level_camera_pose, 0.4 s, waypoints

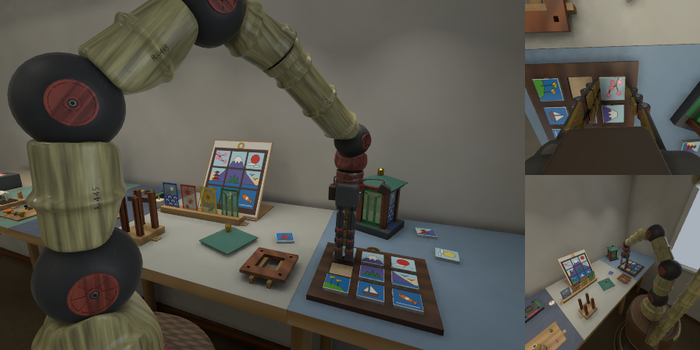R 211 353 639, 0 100 1, 39 -1 92, 51. Base. Camera 1210, 0 24 97, 100 2 0
R553588410500600501539499592051 B500500500

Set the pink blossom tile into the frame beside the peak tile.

R553590410501600501539499592066
